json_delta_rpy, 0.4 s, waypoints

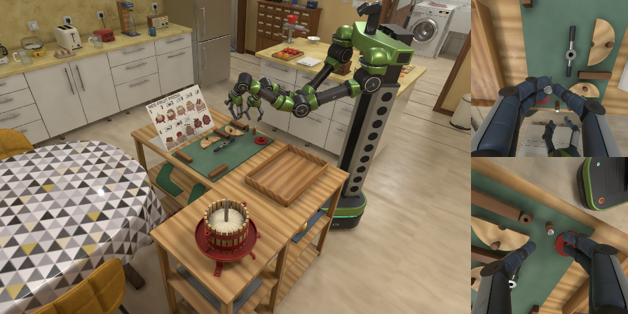R 651 28 893, -6 2 -100, -96 26 6, 41, tips 0 -30 145, 12 28 147, -12 28 147. L 778 198 999, -5 5 -100, 64 -77 -7, 4, tips 0 12 144, 12 -8 146, -12 -9 146. Base. Camera 883 1696 1844, -6 -80 -60, -100 5 2

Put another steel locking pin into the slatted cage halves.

{"right": {"position": {"x": -0.6, "y": -1.2, "z": -34.0}, "rotation": {"roll": 0.0, "pitch": 0.6, "yaw": 0.0}, "grip": 0.23, "thumb": {"thumb_x": 0.0, "thumb_y": 6.4, "thumb_z": 0.0}, "index": {"index_x": 0.0, "index_y": -7.6, "index_z": 0.0}, "middle": {"middle_x": 0.0, "middle_y": -6.9, "middle_z": 0.0}}, "left": {"position": {"x": 0.0, "y": 0.1, "z": 0.1}, "grip": 0.00, "thumb": {"thumb_x": 0.0, "thumb_y": -11.7, "thumb_z": -5.2}, "index": {"index_x": 0.0, "index_y": 7.8, "index_z": -3.5}, "middle": {"middle_x": 0.0, "middle_y": 10.2, "middle_z": -4.5}}}
